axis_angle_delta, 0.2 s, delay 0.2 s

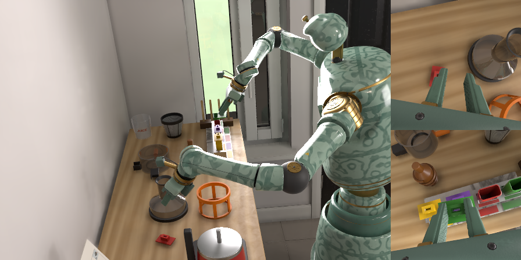R 571 -106 193, 55 8 -83, 16 -99 0, 25. L 642 472 154, 54 -16 -82, -29 -96 0, 27. Base. Camera 172 1644 1040, 26 -85 -46, -97 -23 -10

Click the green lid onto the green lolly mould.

right position: 2.1 -8.9 -2.3; rotation: 0.03 0.01 1.00 3.9; gripper: 1.7
left position: 0.1 3.4 -2.5; rotation: 0.09 0.08 0.99 2.9
base: 0.0 0.0 0.0
